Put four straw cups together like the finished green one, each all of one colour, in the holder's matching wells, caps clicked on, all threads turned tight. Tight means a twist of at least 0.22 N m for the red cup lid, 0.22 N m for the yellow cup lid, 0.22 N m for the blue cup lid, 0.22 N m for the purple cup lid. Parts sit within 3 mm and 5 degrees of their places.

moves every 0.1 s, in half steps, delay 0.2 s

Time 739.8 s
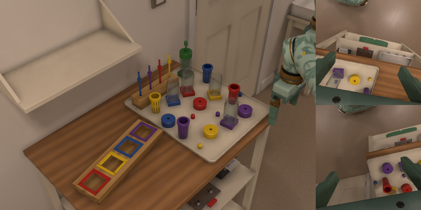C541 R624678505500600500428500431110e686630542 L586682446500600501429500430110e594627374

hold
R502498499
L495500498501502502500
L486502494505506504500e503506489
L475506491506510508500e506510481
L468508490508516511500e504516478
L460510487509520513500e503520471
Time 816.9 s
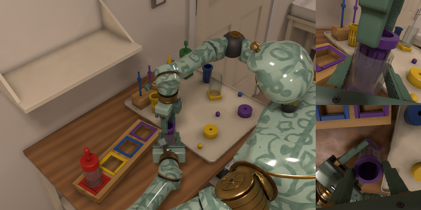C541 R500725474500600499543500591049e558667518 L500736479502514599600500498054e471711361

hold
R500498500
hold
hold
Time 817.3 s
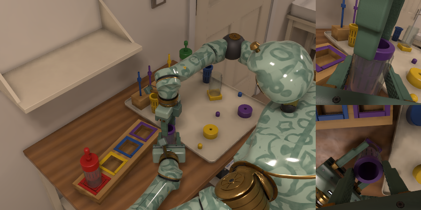C541 R500726474500600499543501590049e558668518 L500736479502514599600500498054e471711361

hold
R502500499500500500515
hold
hold
hold
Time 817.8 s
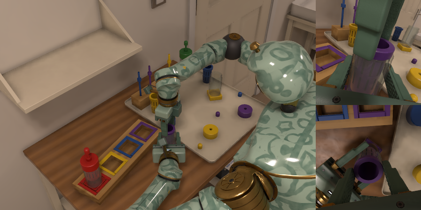C541 R500726474500600499543500590064e558668518 L500736479502514599600500498054e471711361

R504488503
R513464507500496500500
R529454517500492500500
R559474535500488500500
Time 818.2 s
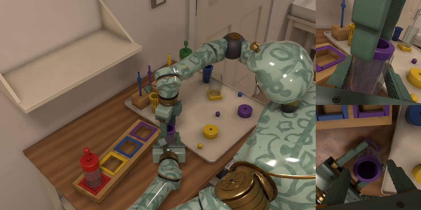C541 R501723475500600499542501591064e560666518 L500736479502514599600500498054e471711361

R580498551500484500500
R589516555500482500500
R589526555502480499512
R589530555502476499500
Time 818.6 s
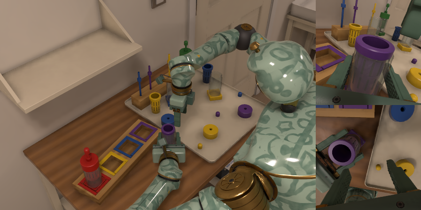C541 R516721485499600499531501595064e574664529 L500736479502514599600500498054e471711361

R587530554501476497500
R587532554501476497500
R587532554499476498500
R588530556500474500500
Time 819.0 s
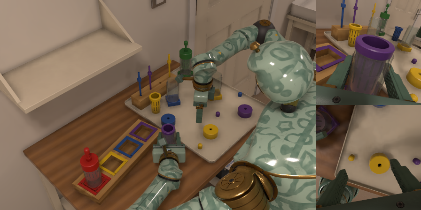C541 R535727496499600500514500599076e593667539 L500736479502514599600500498054e471711361

R588530556502474499500
R589530553501476497500
R586530552501478497500
R587530554502478499500
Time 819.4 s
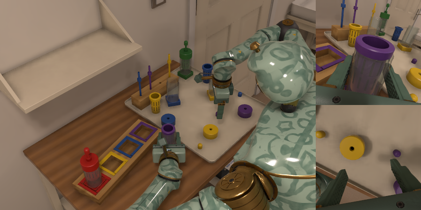C541 R554734508499600500495500600076e617670542 L500736479502514599600500498054e471711361

R585530555502480499500
R584530553502482499500
R578528550502484499500
R563522539502488499500
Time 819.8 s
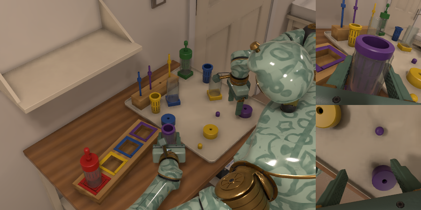C541 R570740518499600500482500598076e636673539 L500736479502514599600500498054e471711361

R545514526501492497500
R523506513
hold
hold
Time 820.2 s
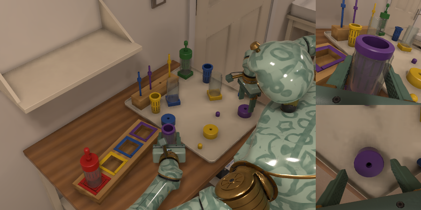C541 R582744525500600500474500596076e652676532 L500736479502514599600500498054e471711361

R498518501
R498536501500502500500
R500538500
R500530500
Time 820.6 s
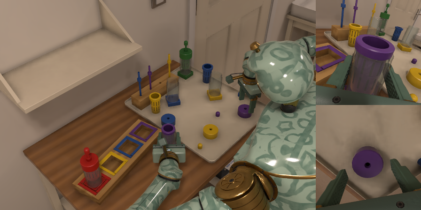C541 R582748526500600500474500597076e652677533 L500736479502514599600500498054e471711361

R499522498
R499512498501500502460
R500504500501500502460
R502500499500500500460
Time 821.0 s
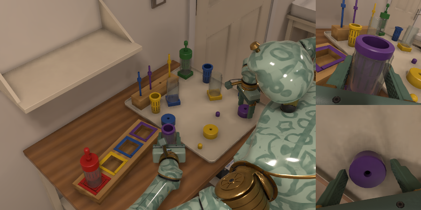C541 R582753526500600500475500597060e651678533 L500736479502514599600500498054e471711361

R502500499500500500490
R500496500500498500490
R495470496500492500490
R486444490500480500500
R462436475500460500500
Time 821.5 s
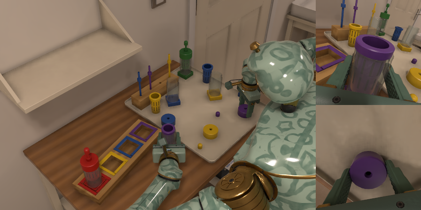C541 R582752525500600500473500596059e651678533 L500736479502514599600500498054e471711361

R439440462500442500500e433470531
R423450452500430500500e408464535
R419458448500422500500
R418464446500418500500
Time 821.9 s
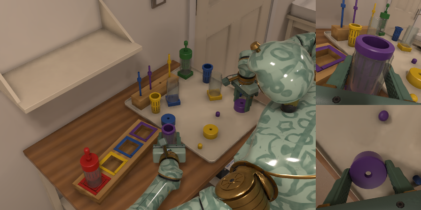C541 R572739519500600500443499582059e638672538 L500736479502514599600500498054e471711361

R419466448500414500500
R422470450498414501500
R425470451498414501500
R425470451498414501500
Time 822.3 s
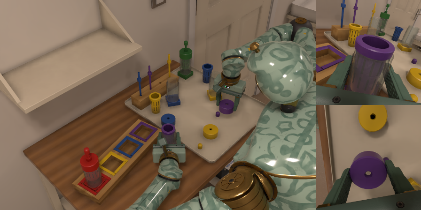C541 R554732508500600501406500533059e615665541 L500736479502514599600500498054e471711361

R425470451500414500500
R426472453501414502500
R423470452499414503500
R422470450498414501500
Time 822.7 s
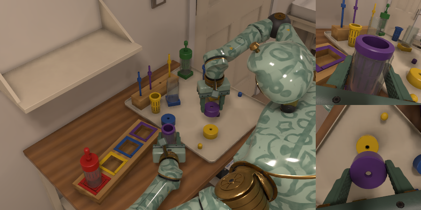C541 R538725498501600500405501470059e594658537 L500736479502514599600500498054e471711361

R422470450500414500500
R419468448501416502500
R416470447501418502500
R416480447499424503500
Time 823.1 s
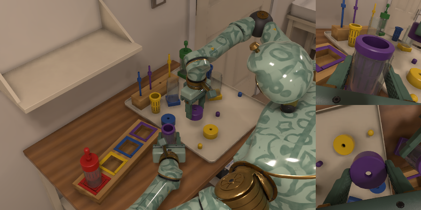C541 R521719488501600500442500418059e576652528 L500736479502514599600500498054e471711361

R421492449499434503500
R442514462501450502500
R464530478501466502500
R485524492500482500500
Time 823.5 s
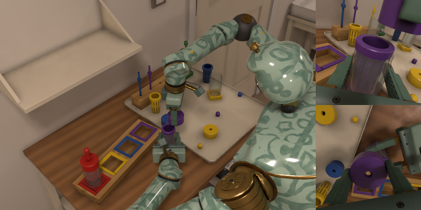C541 R503716476501600500491500400059e561651516 L500736479502514599600500498054e471711361

hold
hold
hold
R502502499
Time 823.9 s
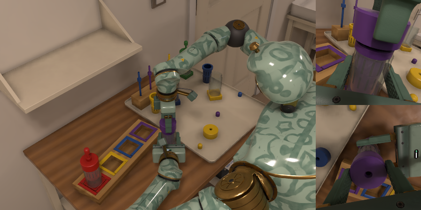C541 R500720475501600500503500400059e559653514 L500736479502514599600500498054e471711361

R502506499
R502510499
R502514499
R502514499
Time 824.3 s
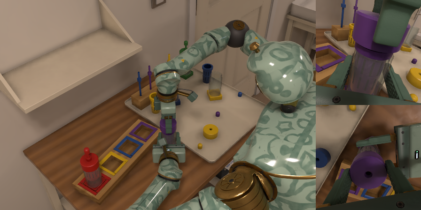C541 R500721475501600500503500400059e559654514 L500736479502514599600500498054e471711361

R504514498
R504512498
R503508501498508501500
R500504500498544501500
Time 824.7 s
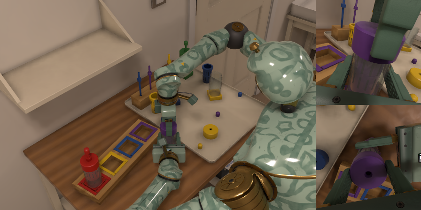C541 R501724474501600500503500400059e559655515 L500736479502514599600500498054e471711361

R500504500500582500500
R500504500500602500500
R501504502500608500500
R501504502498606501500
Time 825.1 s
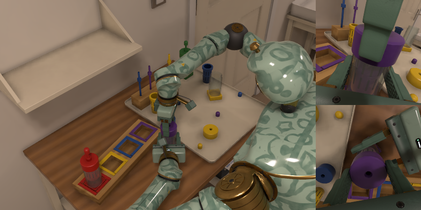C541 R501725474501600500454500411059e559657515 L500736479502514599600500498054e471711361

R500504500500606500500
R500504500500606500500
R500504500500608500500
R501504502500608500500
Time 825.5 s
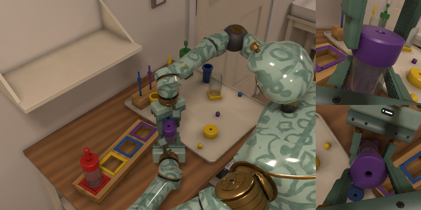C541 R501725474500600500405500470059e559659516 L500736479502514599600500498054e471711361

R501504502500606500500
R501504502500606500500
R501504502500608500500e501524506
R501504502500608500500
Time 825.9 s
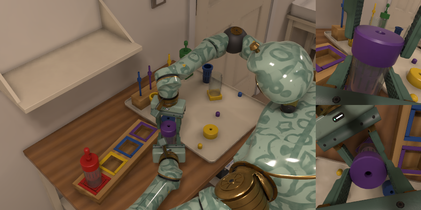C541 R501725474500600500411500546059e559661517 L500736479502514599600500498054e471711361

R501504502500608500500
R500504500500606500500
R501504502500606500500
R501504502500606500500
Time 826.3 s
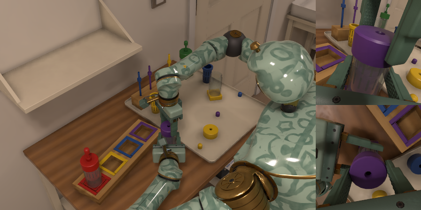C541 R501725474500600500462500592059e559665517 L500736479502514599600500498054e471711361

R501504502500608500500
R500504500500608500500
R500504500500608500500
R501504502498606501500e499532503
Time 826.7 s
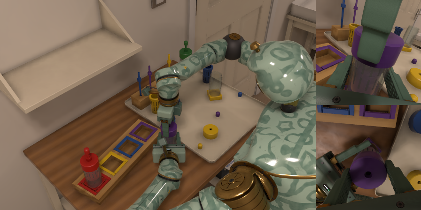C541 R501725474500600500547500588059e558669518 L500736479502514599600500498054e471711361

R501504502498606501500
R500504500500608500500
R500504500500608500500
R500504500498606501500
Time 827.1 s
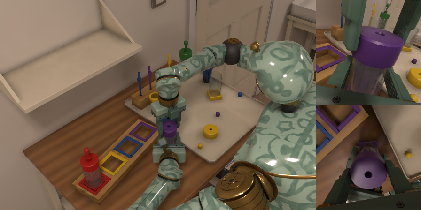C541 R501725474500600501596499529059e558674518 L500736479502514599600500498054e471711361

R501504502498606501500
R500504500498608501500
R500504500500608500500e501536497
R500504500500606500500
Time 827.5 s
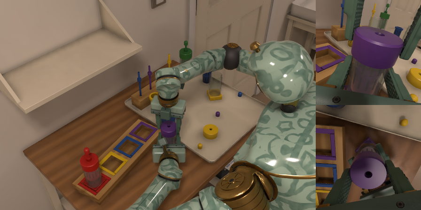C541 R501726474501600500592499461059e558678518 L500736479502514599600500498054e471711361

R500504500500606500500
R500504500500608500500
R501504502498600501500
R501504502498564501500
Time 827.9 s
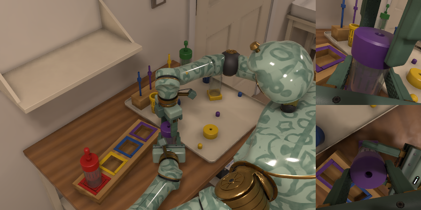C541 R501726474501600500538500407059e557684516 L500736479502513599600500498054e471711361

hold
R500504500500506500500
hold
hold
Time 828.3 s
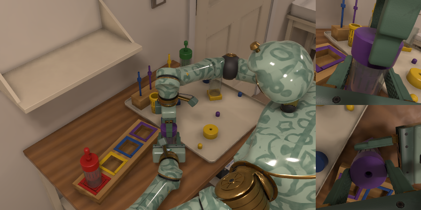C541 R501726474501600500501500400059e557688516 L500736479502514599600500498054e471711361

R500500500
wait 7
R500498500500500500510
hold
R502500499
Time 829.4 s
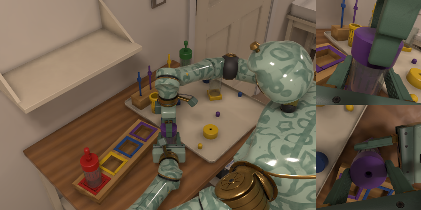C541 R501726474501600500500500400060e557688516 L500736479502514599600500498054e471711361

R502502499501468502500
R500502500501420502500
R500502500500390500500
R500500500500384500500
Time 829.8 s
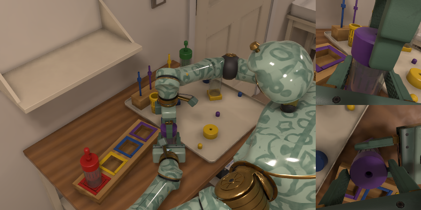C541 R501726474500600500518500402069e557686516 L500736479502514599600500498054e471711361

R502498499500382500500
R502498499501380502500
R502500499501382502500
R500500500500382500500
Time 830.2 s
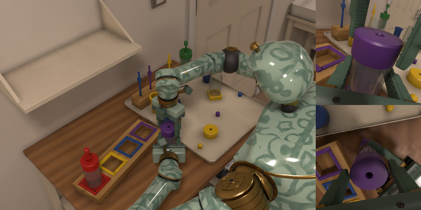C541 R501726474501600500587499450069e558679518 L500736479502514599600500498054e471711361

R500498500500382500500
R500498500501382502500e500478500
R502498499501382502500
R502498499502382499500
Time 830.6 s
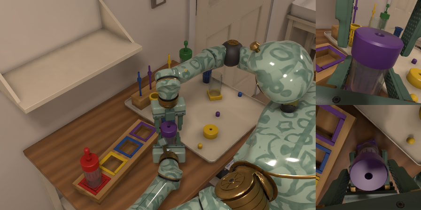C541 R501726474500600500593500536069e558673518 L500736479502514599600500498054e471711361

R500498500502382499500
R500500500500380500500
R500498500498380501500
R502498499500382500500
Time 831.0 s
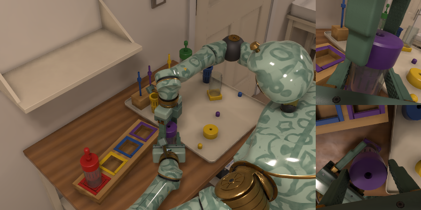C541 R501726475500600501532499595069e558668518 L500736479502514599600500498054e471711361

R502498499501382502500
R502500499501382502500e502488499
R500500500500382500500
R500498500500382500500
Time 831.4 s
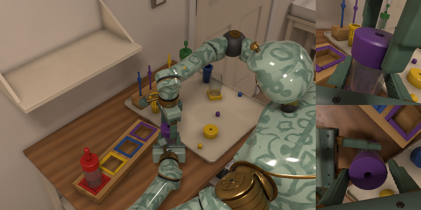C541 R501726474500600500456500590069e559664517 L500736479502514599600500498054e471711361

R500498500500382500500
R502500499500380500500
R502500499500380500500
R502498499500382500500
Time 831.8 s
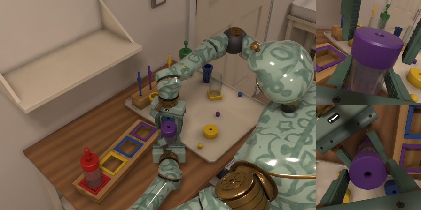C541 R501726475500600499401500512069e559660516 L500736479502514599600500498054e471711361

R500498500501382502500
R500498500501382502500
R502498499502380499500
R502500499502382499500
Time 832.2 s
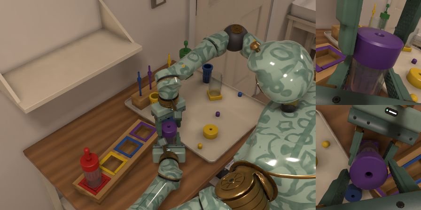C541 R501726475500600499428499430069e559657516 L500736479502514599600500498054e471711361

R500498500500404500500
R502500499500438500486
R502500499500468500500
hold
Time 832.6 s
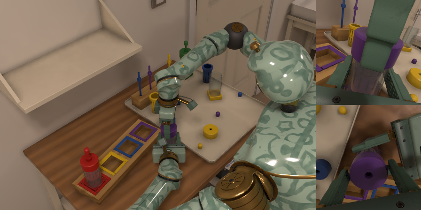C541 R501726474500600500492500400069e559655515 L500736479502514599600500498054e471711361

L500498500500500500500
hold
hold
R500500500500544500500 L500498500500494500500
R500500500500590500500e501514506 L497498499500488500500
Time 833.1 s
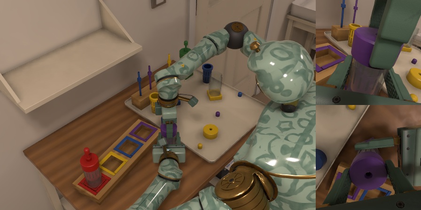C541 R501726474500600500506499400059e559655514 L500736479502514599600500498054e471711361

R502500499500608500500 L497498499500488500500
R503500501500608500500 L499500498500488500500
R502500499500606500500 L499498498500486500500
R500500500500608500500 L499500498500486500500
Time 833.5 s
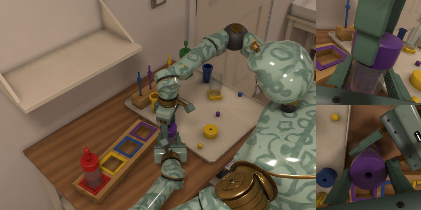C541 R501726474500600500446500416059e559657515 L499736479495514599600500505054e472712362

R501500502500608500500 L499498498500488500500
R501500502500606500500 L497498499500488500500
R500500500500606500500 L497498499500488500500
R502500499500608500500 L499498498500488500500
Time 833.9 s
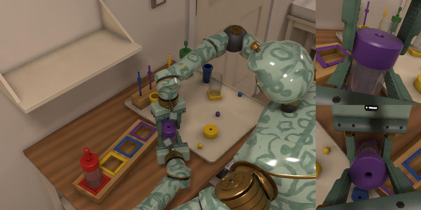C541 R501726474500600500404500471059e559659516 L499736479486514598599500514054e473715363

R502500499500608500500e502522508 L499498498500488500500
R502500499501608502500 L499498498500486500500
R500502500501608502500 L497500499502486499500
R500500500501608502500 L497498499502488499500
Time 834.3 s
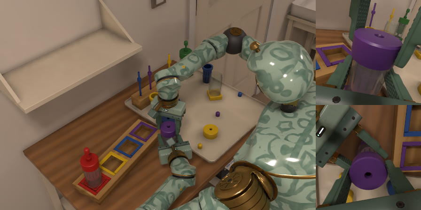C541 R501727474500600500418500557059e558663517 L498736479476514596597500524054e475719365

R502500499498608501500 L498498496500488500500
R503500501498606501500 L498498496500488500500
R501500502500606500500 L499498498502486499500
R501502502500608500500 L499498498501488497500
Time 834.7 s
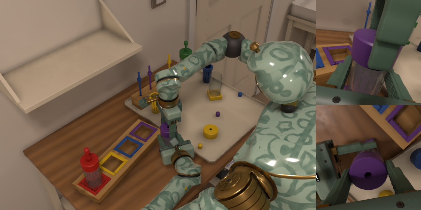C541 R501727474500600500484500599059e558667518 L498736479467514593594501533054e478723367

R501500502500608500500 L499498498501492497500
R503500501500608500500
R502500499500608500500e498528501
R502500499500608500500
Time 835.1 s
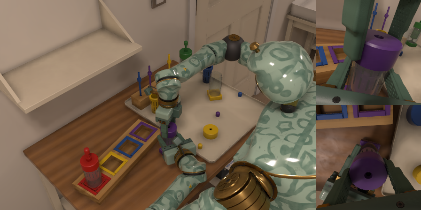C541 R501727474500600500559500581059e558671518 L498736479461514591592500540054e480725369

R501502502500608500500
R501500502500606500500
R503500501500606500500 L501498497502500499500
R502500499500608500500 L501498497
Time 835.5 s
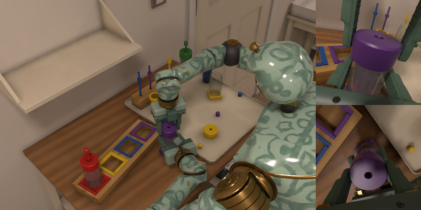C541 R501727474501600500599499513059e558676518 L498736479461514591592501540054e480725369

R500502500501608502500
R500500500501608502500
R501500502499608503500e503536496
R501500502499604503500
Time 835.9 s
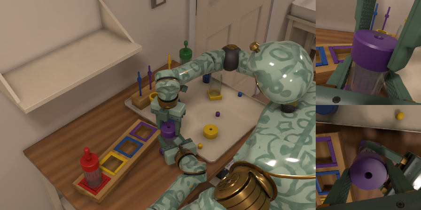C541 R501727474501600500578499438059e557681517 L497736479461514591592501540054e480726369

R501502502500586500500
R500502500500562500500
R500500500501536502500
hold
